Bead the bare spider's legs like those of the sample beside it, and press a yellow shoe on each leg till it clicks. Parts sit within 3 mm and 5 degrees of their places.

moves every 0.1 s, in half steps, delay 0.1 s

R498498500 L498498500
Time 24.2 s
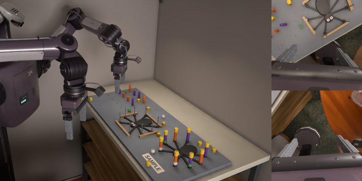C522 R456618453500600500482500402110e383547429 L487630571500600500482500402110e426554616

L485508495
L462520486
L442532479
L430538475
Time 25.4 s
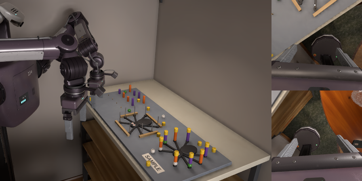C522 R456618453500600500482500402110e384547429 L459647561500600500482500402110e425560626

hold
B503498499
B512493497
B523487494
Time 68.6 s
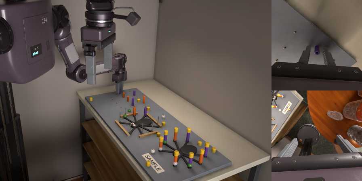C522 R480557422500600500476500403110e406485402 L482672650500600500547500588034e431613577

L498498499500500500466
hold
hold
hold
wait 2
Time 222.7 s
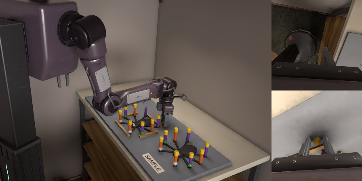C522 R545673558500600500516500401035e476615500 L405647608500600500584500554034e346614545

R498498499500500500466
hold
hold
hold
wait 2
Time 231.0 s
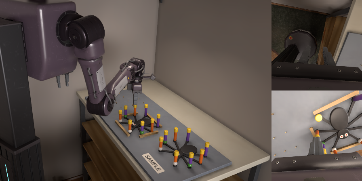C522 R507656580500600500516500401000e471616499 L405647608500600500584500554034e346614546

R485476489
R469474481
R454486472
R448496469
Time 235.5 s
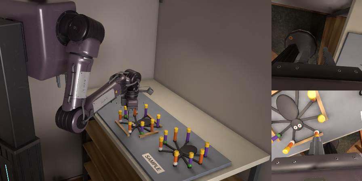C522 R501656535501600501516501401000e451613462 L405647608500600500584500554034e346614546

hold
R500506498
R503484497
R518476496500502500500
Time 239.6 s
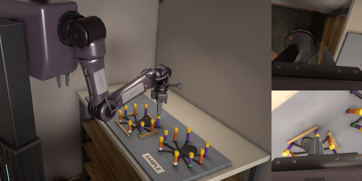C522 R536656552500600500507500400000e473617490 L406647608500600500584500554034e346614546

R497522497
R497528497
R499528496
hold
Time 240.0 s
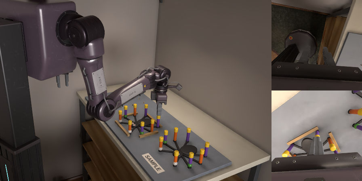C522 R536656553501600501507501400000e472617491 L405647607500600500584500554034e346614545

hold
hold
R499500496500500502534
R498470492
R494444483500508500500
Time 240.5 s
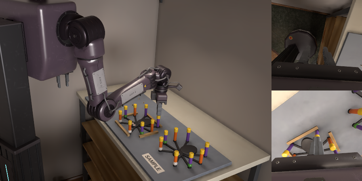C522 R536654552500600500507500400000e473617491 L406647608500600500584500554034e346614546

R481436463500516500500
R466458436500518500500
R459484413500518500500
R455498404500520500500
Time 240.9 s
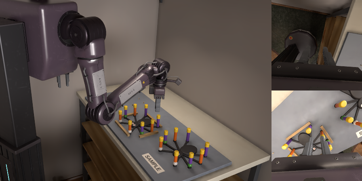C522 R530645540500600500494500400034e468617480 L405647608500600500584500554034e345614545

R455500404500520500500
R455500404498518500500
R455500406498518500500
R458500411500520500500
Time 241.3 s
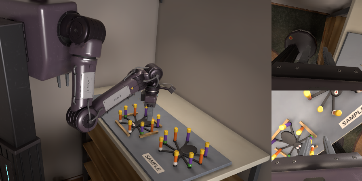C522 R521645519500600500480500402034e453615466 L405647608500600500584500554034e346614546

R463500420500520500500
R471500439498518500500
R480502458498516500500
R488502476500512500500
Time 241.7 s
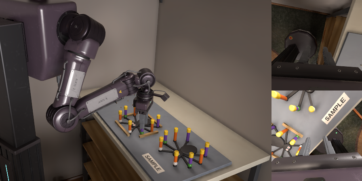C522 R515645506501600500468500405034e442611461 L405647608500600500584500554034e346614546

hold
R500498498
hold
hold
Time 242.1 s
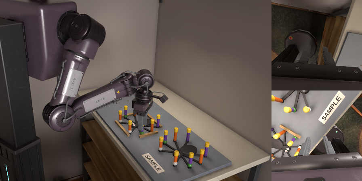C522 R514645504501600500464500407034e439610460 L405647608500600500584500554034e346614546

hold
hold
hold
hold
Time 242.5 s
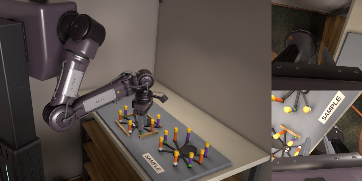C522 R514645504501600500464500407034e439610460 L405647608500600500584500554034e346614546

hold
hold
hold
hold
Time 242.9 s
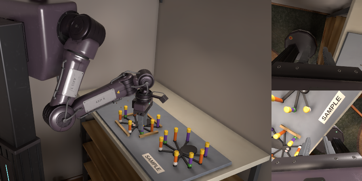C522 R514645504501600500464500407034e439610460 L405647608500600500584500554034e346614546

done
